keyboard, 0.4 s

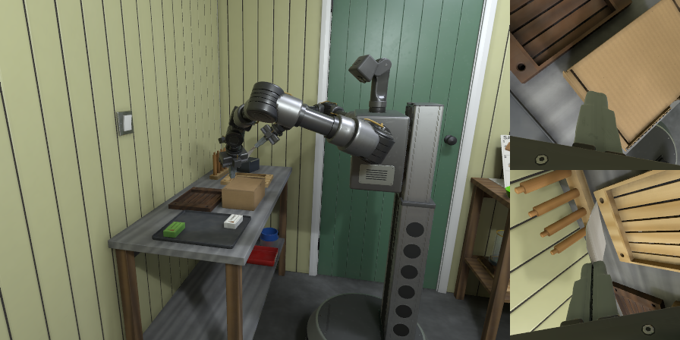R 13 320 1778, -75 65 11, 60 75 -30, 0. L -97 365 1313, -10 89 44, 90 -11 43, 0. Base. Camera 522, 0 25 97, 100 0 0

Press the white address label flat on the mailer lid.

R> a11 f1 s98 q3 x1
